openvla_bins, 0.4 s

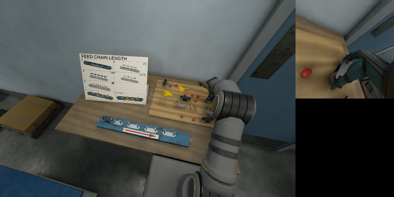R 429 0 801, 0 64 77, 89 -35 30, 74, tips 13 -4 105, 21 81 106, 4 83 106. Base. Head 13 50. Camera 1504, 0 -64 -77

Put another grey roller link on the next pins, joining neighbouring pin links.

119 125 119 130 121 120 185 128 128 128 128 129 128 128 128 128 128 128 128 128 128
